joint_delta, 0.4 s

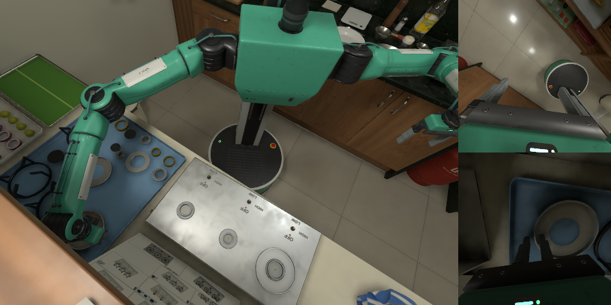R joints 77 56 -85 57 87 -81 14, 671 -590 26, 0 -1 -100, -23 -97 1, 20. L joints 103 105 -81 130 -79 109 -154, 312 503 245, 0 0 -100, 0 -100 0, 110. Torso joints 608. Base. Camera 726 -186 833, -46 4 -89, -6 100 7

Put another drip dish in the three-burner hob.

R495498500495501506498500 B500500500
